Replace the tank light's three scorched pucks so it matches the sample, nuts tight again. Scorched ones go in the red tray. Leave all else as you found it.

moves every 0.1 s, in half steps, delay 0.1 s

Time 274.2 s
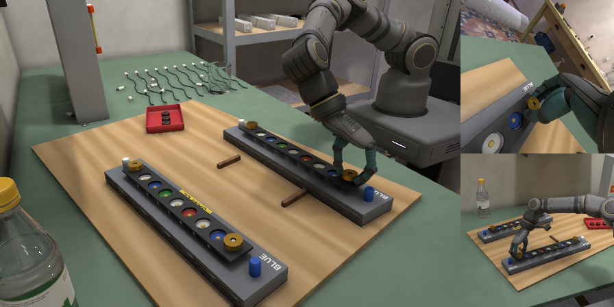C528 R553583387500600500568500426024t512520605i518556605m503556605e565521472

R500500500500614500500
R500500500500608500500t502513497i499492498m500495498
R500500500498598500500
R498500500498586500500m501495499
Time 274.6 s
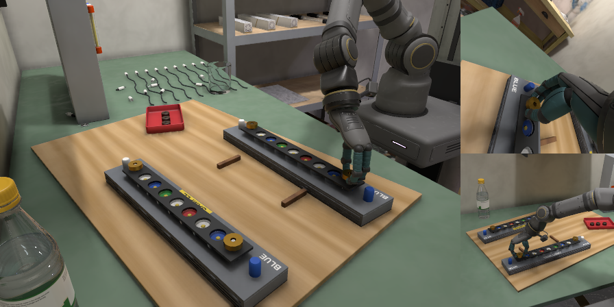C528 R553584387500600501503501400021t511521604i518555605m503555605e576505478

R498500500498576500500t503512497
R498498500500570500500
R498498500500568500500
R500498500502568500500
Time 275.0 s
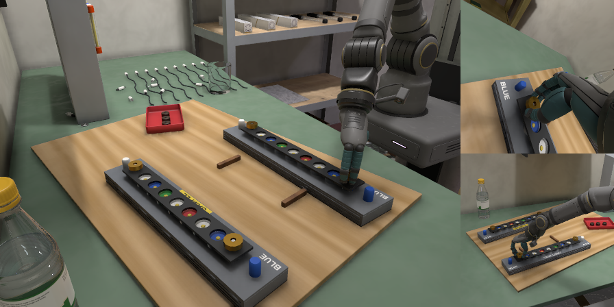C528 R553584387501600500456500410021t512522604i518555605m504555605e592496472

R500498500502570502500
R500498500502572502500
R498498500500578502500
R498498500500586502500
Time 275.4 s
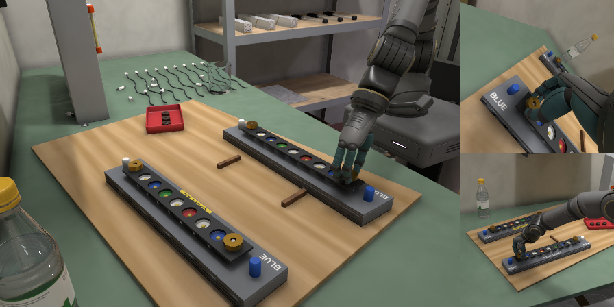C528 R553584387501600500422501437021t512522604i518555605m504555605e607495463

R496498500502598502500
R496498500502610502500
R498498500502618502500
R498498500502620502500
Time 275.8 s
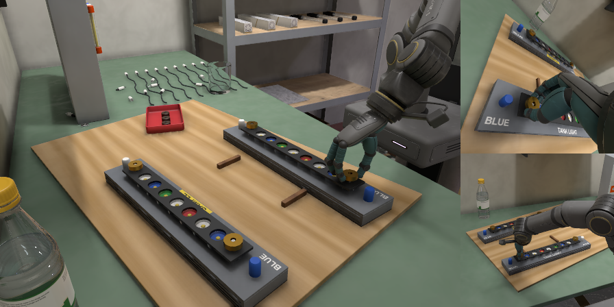C528 R553583387501600499400500495021t513521604i517555605m504555605e616500452

R498498502502620500500
R498498502500620500500
R498498502500620500500
R500498502500614500500
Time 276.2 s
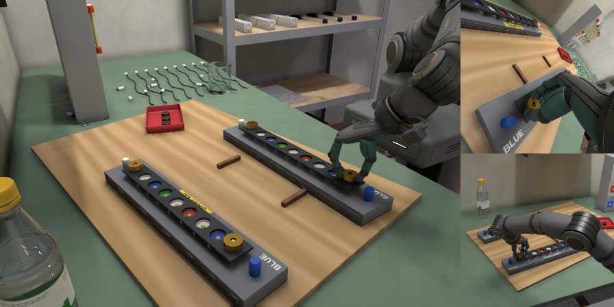C528 R553583387500600500424500565021t513521604i517555605m504555605e615513439

R500500502502580498500
R500498502502540498500
R500498502t500512497
hold
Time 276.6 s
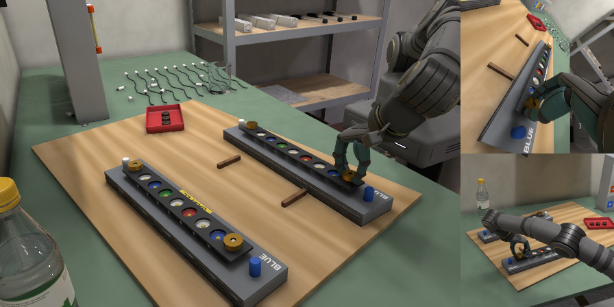C528 R553584387500600501460499592021t513521604i517555605m504555605e605528432

hold
R500498502498496500500t500507499i500496499m500497499
R500498502498492500500t500501500i500499500m500499500
R500498500500482500500t500499500i500501500m500501500
R500498500500468500500t500499500i500502500m500502500
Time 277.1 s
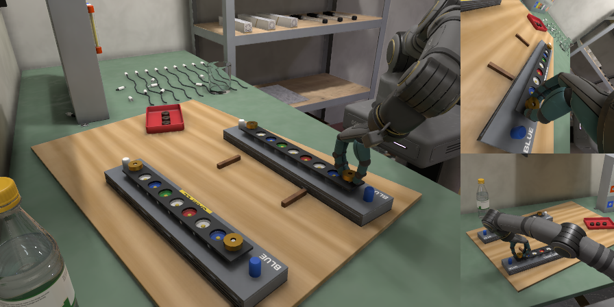C528 R553583387500600500458500591023t512520605i518555606m504555605e606527432

R500498500500436500500t500498500i500502500m500503500
R498498500498402500500t500497500i500502500m500503500
R500498500500378500500t500496500i500505500m500505500
R500498500500370500500t500498500
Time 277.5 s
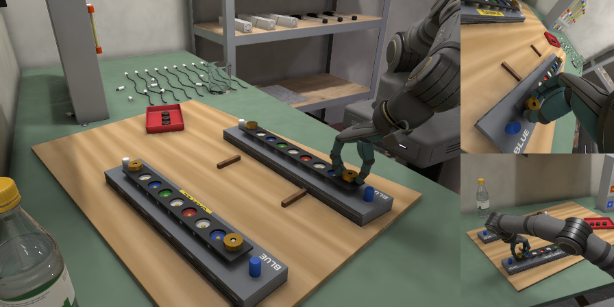C528 R552583387500600500430500571028t513518605i518558606m504558606e613518436

R502500500500370500500
R500500502500372500500t500501500
R502500502498376500500
R502500500498382500500
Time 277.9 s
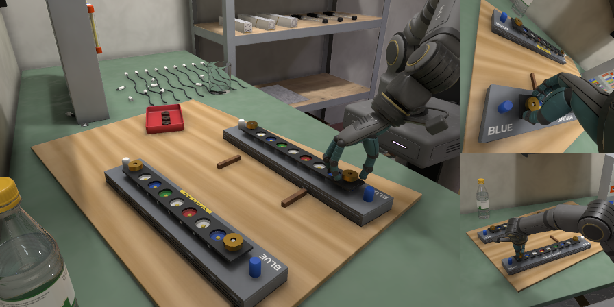C528 R553583387500600501400500498034t513516605i518562606m503562606e617502450

R500500500498394500500
R498500500498408500500
R496498502498418500500
R498498502500424500500
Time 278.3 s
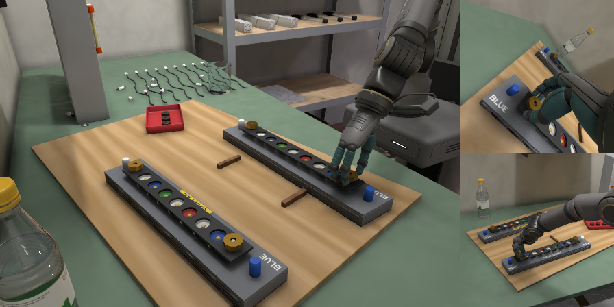C528 R554584387500600501424500435033t513517605i518562606m503562606e608495461

R498498502500428500500
R498498500500428498500
R498498500500426496500
R498498500498424496500
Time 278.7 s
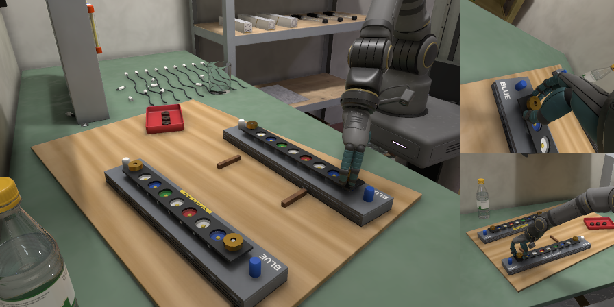C528 R554584387498600501462500407033t513517605i518562606m503562606e594496471

R498498500498416496500
R498496500498406496500
R496496500500392496500
R496498502500380498500
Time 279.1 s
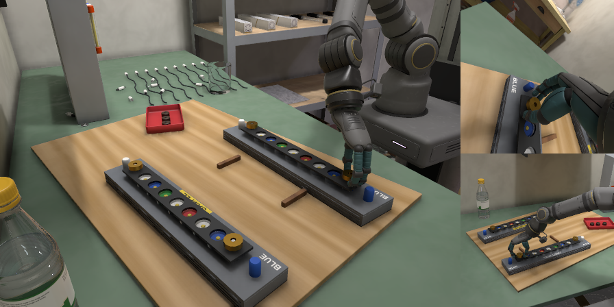C528 R554584387499600500513500401033t513517605i518562606m503562606e577504478

R496500504500372498500
R498500504500370498500
R500500504500372500500
R500502502500378500500
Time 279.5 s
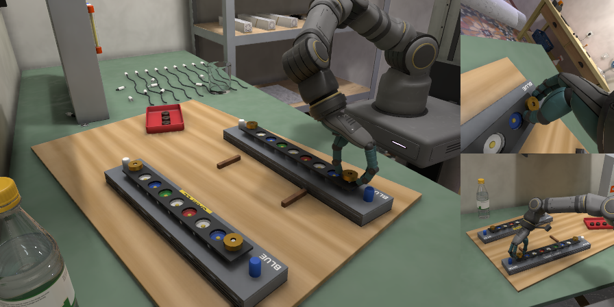C528 R553583387500600500579500438033t513517605i518562606m503562606e565522470

R500500502502414500500
R502500502
hold
hold
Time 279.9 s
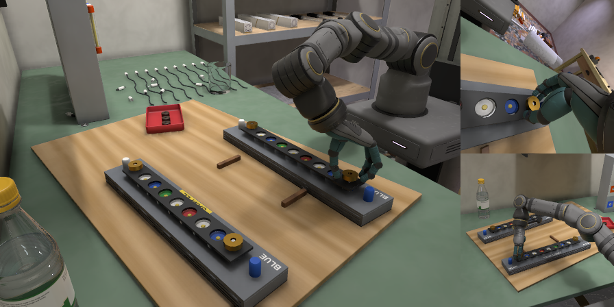C528 R553584387501600500600499491033t513517605i518562606m503562606e569536452

R500498502500500500500
Rt500503500i500497500m500497500
R500498500500502500500t500506500i500494500m500494500
R500500500500508500500i500494500
